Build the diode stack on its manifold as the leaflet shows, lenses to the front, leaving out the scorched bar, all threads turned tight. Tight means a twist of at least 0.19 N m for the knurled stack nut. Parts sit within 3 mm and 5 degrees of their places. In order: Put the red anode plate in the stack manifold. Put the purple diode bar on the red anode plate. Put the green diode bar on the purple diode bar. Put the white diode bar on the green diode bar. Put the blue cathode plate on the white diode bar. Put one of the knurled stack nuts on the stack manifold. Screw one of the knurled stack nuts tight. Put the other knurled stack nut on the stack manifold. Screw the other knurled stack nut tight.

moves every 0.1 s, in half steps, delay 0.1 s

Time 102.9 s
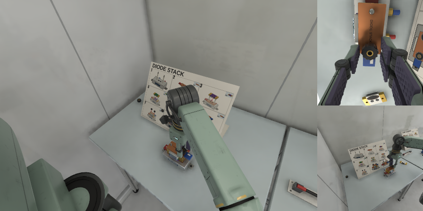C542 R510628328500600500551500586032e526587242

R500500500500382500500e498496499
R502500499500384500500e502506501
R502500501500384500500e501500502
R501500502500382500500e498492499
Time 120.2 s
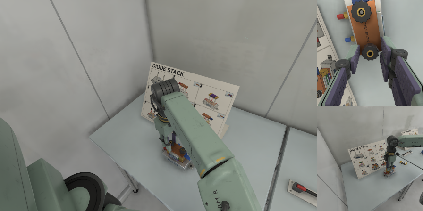C542 R499628337500600500424500436032e523573250

hold
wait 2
R500500500500456500500e518532505
R500500500500414500500
R500500500501392502500
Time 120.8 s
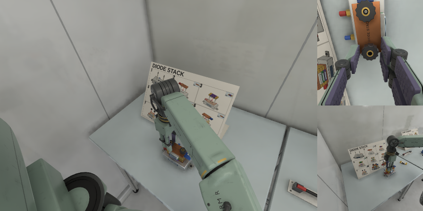C542 R499628337500600500438500422032e524575251

R500500500500392500500
R500500500500392500500e515532510
R500500500500392500500e508518508
R500500500500392500500e502504501
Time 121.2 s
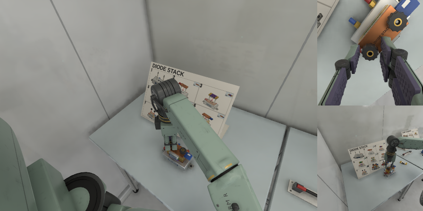C542 R499628337500600500510500400032e529585254

R498500501500390500500e500498500
R500500500500392500500e501502502
R500500500500392500500e499498498
R500500500500392500500e501502498
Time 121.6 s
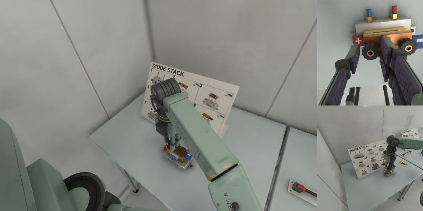C542 R499628337500600500577500436032e530586254

R499500498500392500500e500502500
R500500500500392500500e500500500
R500500500500390500500e502504501
R500500500500390500500e499498498
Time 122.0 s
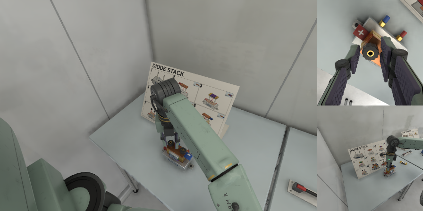C542 R499628337500600500600500507032e530586254

R500500500500390500500e497492495
R500500500500390500500e499498498
R500500500500392500500e499498498
R500500500500392500500e501502502
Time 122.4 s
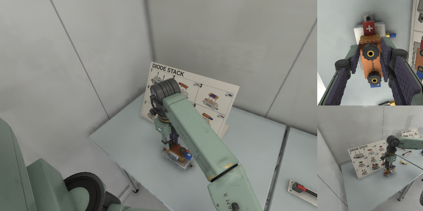C542 R498628337500600500565500576032e530586254

R500500500500392500500e500502500
R500500500500390500500e500500500
R502500499500392500500e501504504
R500500500500392500500e500500500
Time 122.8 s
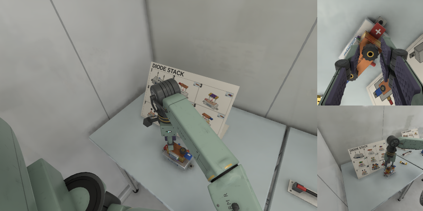C542 R499628337500600500494500600032e530586254

R500500500500390500500e501504502
R500500500500392500500e500500500
R500500500500390500500e500500500
R502500499500390500500e501504504
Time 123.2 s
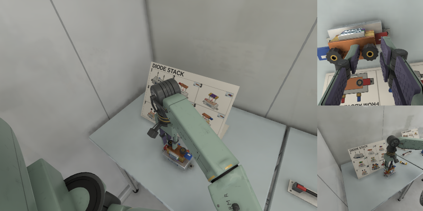C542 R499628337500600500425500566032e530587254

R500500500500398500485e505512503
R500500500500432500500
R500500500500468500500
hold
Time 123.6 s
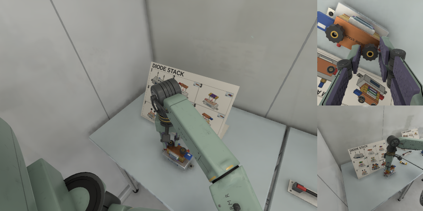C542 R499628337500600500401500513025e531589255

hold
hold
R500500500500500500492
hold
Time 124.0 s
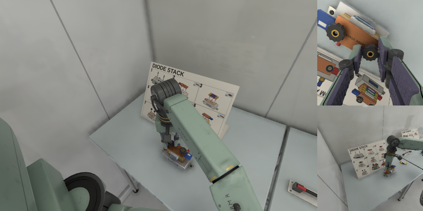C542 R499628337500600500401500511024e531589255

hold
R500500500500544500500e487468491
R500500500500588500500
R500500500500610500500
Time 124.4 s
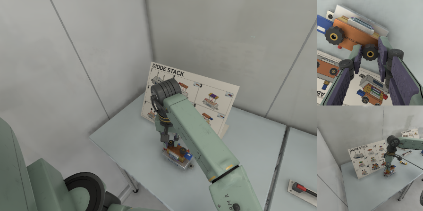C542 R499628337500600500405500531024e530587254

R500500500500608500500
R500500500500610500500e483468492
R500500500500608500500e498500501
R500500500500608500500e501502502
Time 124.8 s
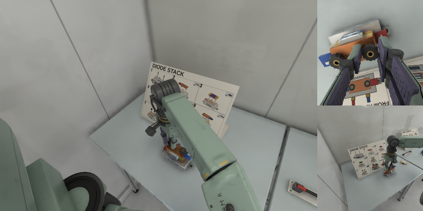C542 R499628337500600500453500588024e526577251

R500500500500610500500e500498500
R500500500500610500500e503504503
R500500500500612500500e501502502
R500500500500610500500e498498501
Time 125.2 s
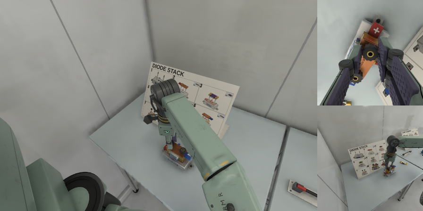C542 R498628337500600500529500596024e526578251

R500500500500608500500e499498498
R499500498500610500500e500500500
R499500498500608500500e500500500
R499500498500606500500e500502500
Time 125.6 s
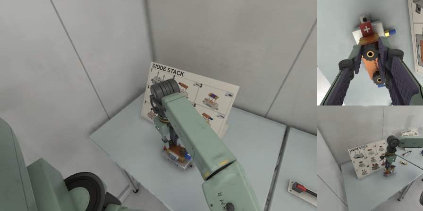C542 R499628337500600500588500548024e526578251

R499500498500608500500e500502500
R499500498500612500500e502502499
R499500498500610500500e502502499
R499500498500608500500e497494497
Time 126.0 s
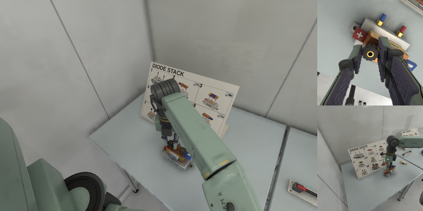C542 R499628337500600500596500473024e526578252

R499500498500610500500e498498499
R499500498500610500500e502504501
R499500498501610502500e499500498
R498500499500608500500e500500500
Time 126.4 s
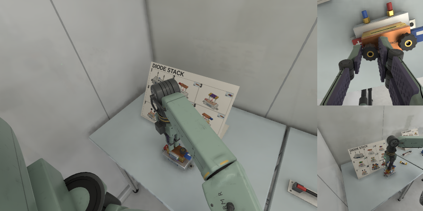C542 R499628337500600500549500413024e526578252

R498500499500608500500e497496497
R498500499501608502500e498498499
R498500499501608502500e504506499
R498500499501608502500e497496497
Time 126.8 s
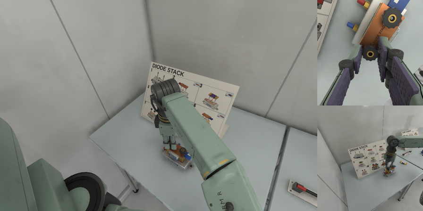C542 R499628337500600500474500403024e525577251

R498500501500602500510
R498500501500566500508
R498500501500526500500
hold
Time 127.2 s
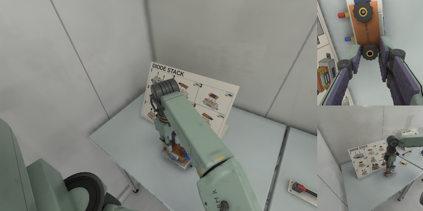C542 R499628337500600499425500433031e523572250

hold
hold
R500500500500456500500
R500500500501414502500e530554511
R500500500501392502500
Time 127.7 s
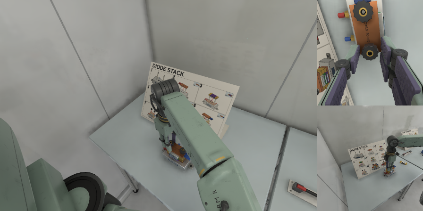C542 R499628337500600500432500426032e524574251

R502500499500394500500
R500500500499392498500e519540516
R500502500500392500500e511524510
R498500501500392500500e502504501
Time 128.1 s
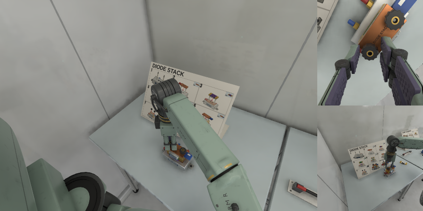C542 R499628337500600500503500400032e529585254

R500500500500392500500e501502504
R500500500500390500500e500500500
R500500500500392500500e499498498
R500500500500390500500e502504499
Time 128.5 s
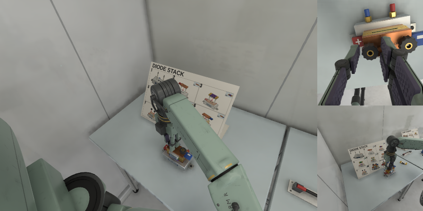C542 R499628337500600500572500431032e530587255

R499500498500388500500e499500498
R500500500500392500500e502504499
R500500500500392500500e501500496
R500500500500390500500e497492497
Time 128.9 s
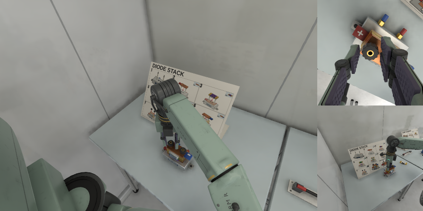C542 R499628337500600500600500501032e530587254

R500500500500390500500e498496494
R500500500500390500500e500500500
R500500500500392500500e500500500
R500500500500392500500e502506501
